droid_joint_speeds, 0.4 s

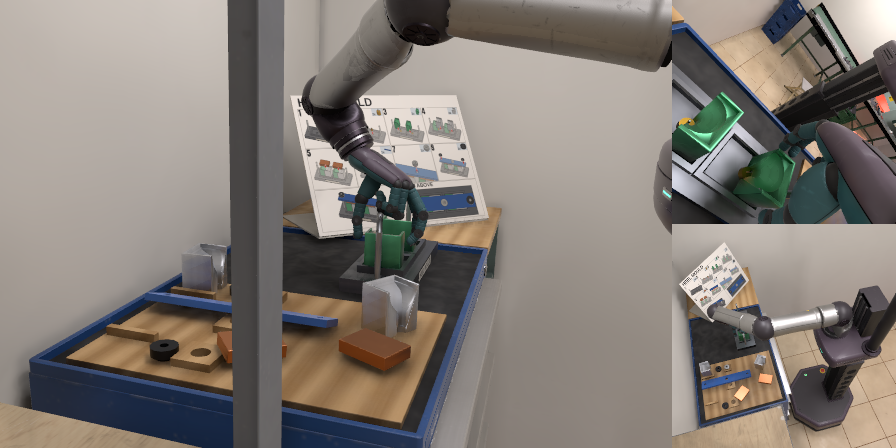R joints -3 84 -60 59 45 99 125, 509 -209 87, 0 20 -98, -100 -6 -1, 72, tips 15 3 124, 24 90 125, 7 90 125, -10 41 63, -22 40 57. Torso joints 931. Base. Camera 253 762 357, 32 -91 -25, -94 -34 3

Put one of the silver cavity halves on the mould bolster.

[-0.23, -0.15, -0.14, -0.07, -0.23, 0.05, -0.22, 0.27, 0.001, 0.003, 0.000, 0.000, 0.000, 0.000, -0.002, -0.002, 0.000, 0.000, -0.003, 0.002, 0.002, -0.001, 0.004, -0.001, 0.000, 0.000, 0.000]
